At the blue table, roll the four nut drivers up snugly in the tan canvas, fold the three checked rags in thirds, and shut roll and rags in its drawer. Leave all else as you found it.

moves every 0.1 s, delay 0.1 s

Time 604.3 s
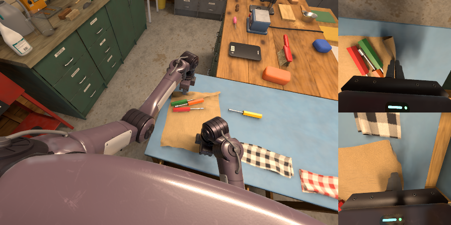C559 R541656298500600500479501402000e549620211 L525652376500600500528500596002e477599300

R493501489500502500500
R493502489500503500500
R493502489
R493502489499502500500
R492502489499503500500
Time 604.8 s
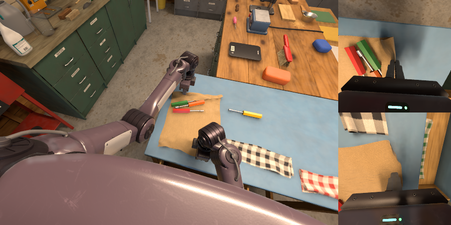C559 R537656293500600501475501403000e551619207 L525652376500600500528500596002e477599300

R493501490
R496501493500501500500
R498502496
hold
hold
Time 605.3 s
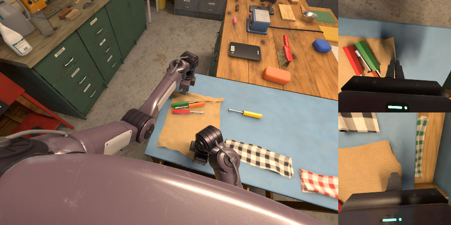C559 R535656290501600501472501404000e553619204 L526652376500600499528500596003e477599300

L499501500503500499500
L499503500506500499500
R499501497 L499505500507500499500
L500504500507500498505
hold
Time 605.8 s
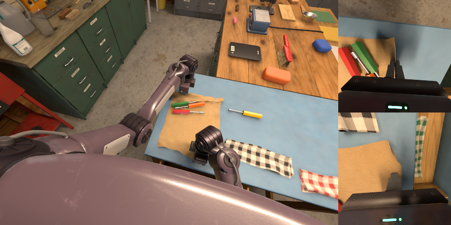C559 R535656290501600501472501404000e553619204 L526654377502600508527492596003e475602298

L499500499502500500500
R500502499
hold
L500499499500500500497
L500499500
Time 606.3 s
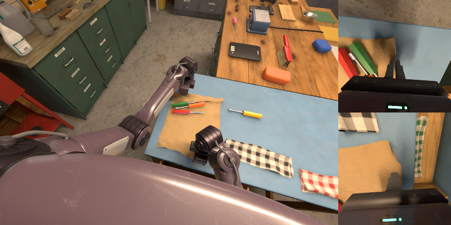C559 R535656290500600500472501404000e553619204 L526654377503599510527489596005e474604296

R500501498 L501499503501500499500
L502499507503500499509
L502499508503500499500
L501500508503500499500
L502499509504500499500
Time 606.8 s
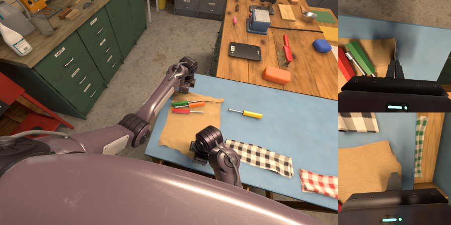C559 R535656290500600501472501404000e553619204 L526654380504599513527486595002e474603298

L502499510504500499500
R500502499 L502499509503500499500
L502499509503500499500
L502499510504500499500
R500501498 L502499511504499499500
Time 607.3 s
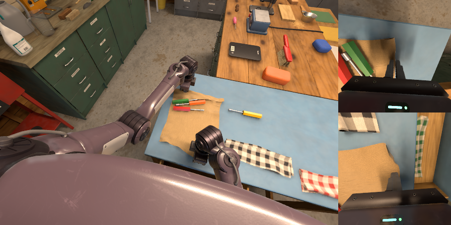C559 R535656291500600501472501404000e553619205 L528655385505598518528481594006e474601300

L502498511504499499500
L502499509504500499500
R499502498 L502499509504500499500
L502499509504500499500
L502498510504500499500
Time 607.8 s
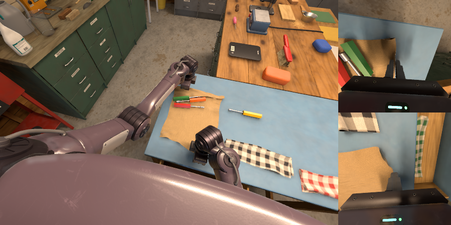C559 R535656291500600501472501404000e553619205 L529655390507597524527475593005e474599302

L501499510504500499500
R500500499 L501500509504500499500
R500500499 L502500507503500499500
R500501499 L501499504
L500499500501500500500
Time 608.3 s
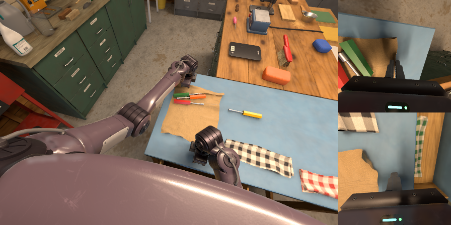C559 R535657290500600500472500404000e553619204 L531655395509595529526469591005e474597304

hold
hold
L500499499500500500509
hold
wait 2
L499499498500500500508
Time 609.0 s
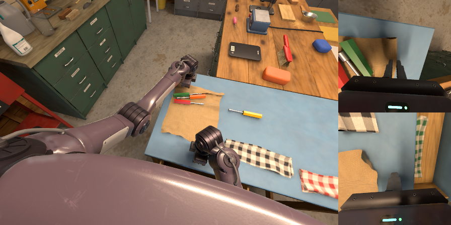C559 R535657290500600500472500404000e553619204 L531655395508595530526469591014e474596304

R500497499501500500500 L499498498
R500493500502500499500 L499498498499499500500
R500490501503500499500 L499497497
R499489502504500499500 L500496497499500500500
R498490507503500499500 L498492497498500501500
